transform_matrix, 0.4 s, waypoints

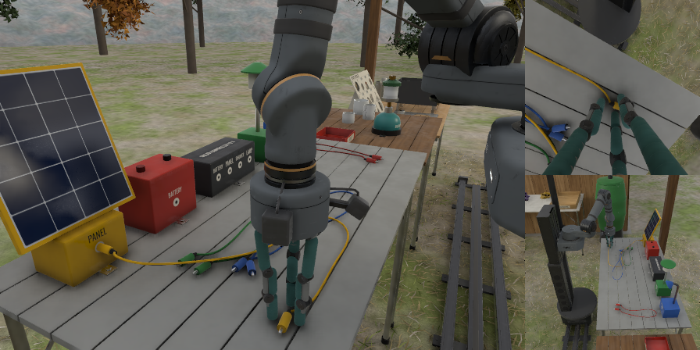R 381 214 819, -1 0 -100, -94 35 1, 30. Base. Camera 215 625 1195, 42 -83 -36, -89 -45 0
matrix: -0.350 -0.937 -0.009 0.381 -0.937 0.350 -0.004 0.214 0.007 0.007 -1.000 0.819; gripper: 0.030
base: 0.000 0.000 0.000

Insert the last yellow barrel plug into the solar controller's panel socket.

matrix: -0.383 -0.924 -0.008 0.380 -0.924 0.383 -0.002 0.216 0.005 0.007 -1.000 0.812; gripper: 0.023
